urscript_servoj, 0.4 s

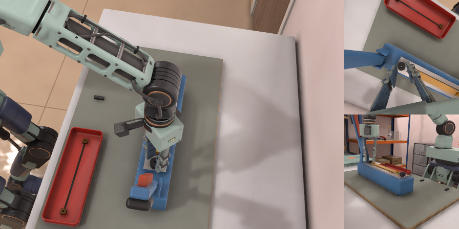R joints 28 44 23 81 -19 59 -44, 592 -129 133, -1 0 -100, -68 73 0, 31. Torso joints 354. Base. Camera 635 -595 988, -2 58 -82, 99 14 7
servoj([0.4831, 0.7669, 0.4059, 1.4129, -0.3275, 1.0334, -0.7615])
rq_move(198)
set_torso([0.354])
set_base([0.000, 0.000, 0.0000])

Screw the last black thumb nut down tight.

servoj([0.5917, 0.8110, 0.5895, 1.4203, -0.4875, 1.0588, -1.5550])
set_base([0.000, 0.000, -0.0001])
